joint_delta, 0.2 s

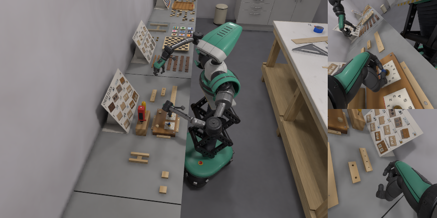R joints 95 101 -90 135 83 -54 11, 391 -299 995, 1 -1 -100, 90 43 0, 16, tips 17 25 107, 17 69 108, 6 43 74, -10 41 66, -22 39 60. L joints 68 60 -71 113 111 -67 -63, 379 114 924, -2 -8 -100, 27 96 -8, 1, tips 18 -34 107, 18 -57 108, 6 -45 63, -10 -43 56, -22 -42 51. Torso joints 270. Base. Camera 661 1355 2155, -14 -72 -68, -98 18 1

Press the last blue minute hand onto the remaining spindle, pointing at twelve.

R500500499500500501500499t500500500i500500500m500501499r500500499l500500500 L499500500501499502500501t500501500i500499500m500500500r500500500l500500500 B500500500
